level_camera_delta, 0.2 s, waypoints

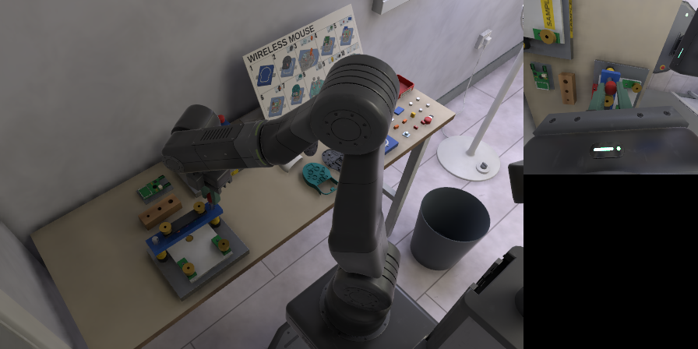R -140 804 594, 0 100 0, 80 0 -60, 21. Base. Camera 945, -2 77 63, 100 2 0

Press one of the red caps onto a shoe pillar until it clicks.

R497509499500500500479 B500500500
